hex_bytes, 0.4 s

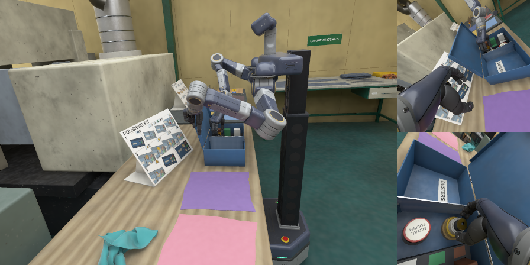R 89 513 1334, 0 100 0, -64 0 -77, 42, tips 15 18 125, 23 75 126, 6 75 126, -10 40 66, -21 39 60. L -31 336 949, -3 98 17, 19 18 -97, 55, tips 15 -12 124, 24 -82 125, 6 -82 125, -10 -40 66, -21 -40 60. Base. Camera 603, -3 35 94, 100 8 0

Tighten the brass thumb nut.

7FF8037FE7F97F55028F58008008008008008008008008008008008008008008007FD8048028008008006D7800800800800800800800800800800800800800800800800800800
